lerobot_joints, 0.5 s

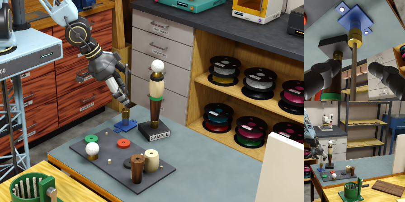R joints 42 26 54 137 -45 0 -86, 589 145 1008, 38 38 -84, -71 71 0, 44, tips 0 -35 176, 30 125 156, 0 32 178, -30 124 157. Torso joints 532. Base. Camera 1508 -875 1760, -54 69 -49, 77 63 4
{"j1.pos": 42.2, "j2.pos": 26.3, "j3.pos": 54.1, "j4.pos": 137.5, "j5.pos": -44.7, "j6.pos": 0.5, "j7.pos": -86.3, "grip.pos": 29, "thumb_x.pos": 0.0, "thumb_y.pos": -34.8, "thumb_z.pos": 175.7, "index_x.pos": 30.3, "index_y.pos": 125.2, "index_z.pos": 156.3, "middle_x.pos": 0.0, "middle_y.pos": 32.3, "middle_z.pos": 177.6, "ring_x.pos": -30.3, "ring_y.pos": 124.3, "ring_z.pos": 157.4, "t1.pos": 532.1, "forward.pos": 0.0, "left.pos": 0.0, "turn_left.pos": 0.0}

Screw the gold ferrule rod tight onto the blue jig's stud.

{"j1.pos": 50.9, "j2.pos": 44.2, "j3.pos": 62.6, "j4.pos": 131.9, "j5.pos": -40.1, "j6.pos": 12.2, "j7.pos": -119.2, "grip.pos": 29, "thumb_x.pos": 0.0, "thumb_y.pos": -35.0, "thumb_z.pos": 175.6, "index_x.pos": 30.3, "index_y.pos": 125.3, "index_z.pos": 156.2, "middle_x.pos": 0.0, "middle_y.pos": 32.4, "middle_z.pos": 177.5, "ring_x.pos": -30.3, "ring_y.pos": 124.6, "ring_z.pos": 157.2, "t1.pos": 532.3, "forward.pos": -0.1, "left.pos": 0.0, "turn_left.pos": 0.0}
